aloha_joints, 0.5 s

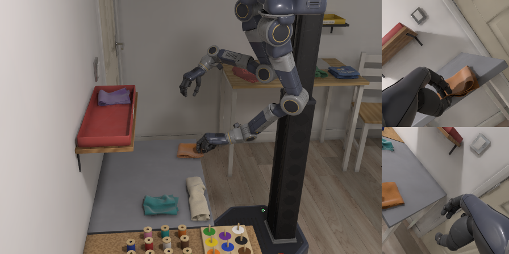R joints 45 -21 -4 114 44 -75 -72, 345 -243 203, 19 8 -98, 89 41 20, 39, tips 15 20 124, 24 74 125, 6 74 125, -10 41 66, -22 39 59. L joints 9 -18 -46 51 46 48 -39, 312 11 15, 56 -6 -83, -82 8 -56, 0, tips 16 -41 122, 24 -56 125, 6 -56 124, -10 -40 58, -21 -40 52. Torso joints 760. Base. Camera 515 1616 942, -8 -89 -44, -100 9 0
[0.154, -0.322, -0.808, 0.895, 0.803, 0.837, -0.675, 0.00, 0.016, -0.041, 0.122, 0.024, -0.056, 0.125, 0.006, -0.056, 0.124, -0.010, -0.040, 0.058, -0.021, -0.040, 0.052, 0.794, -0.370, -0.065, 1.990, 0.776, -1.304, -1.263, 0.41, 0.015, 0.020, 0.124, 0.024, 0.074, 0.125, 0.006, 0.074, 0.125, -0.010, 0.041, 0.066, -0.022, 0.039, 0.059, 0.760, 0.000, 0.000, 0.000]

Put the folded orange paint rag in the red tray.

[0.131, -0.342, -0.768, 0.941, 0.790, 0.810, -0.689, 0.00, 0.017, -0.051, 0.118, 0.022, -0.050, 0.122, 0.006, -0.050, 0.122, -0.010, -0.043, 0.056, -0.021, -0.041, 0.051, 0.794, -0.371, -0.065, 1.990, 0.776, -1.304, -1.262, 0.41, 0.015, 0.020, 0.124, 0.024, 0.074, 0.125, 0.006, 0.074, 0.125, -0.010, 0.041, 0.066, -0.021, 0.039, 0.059, 0.760, 0.000, 0.000, 0.000]
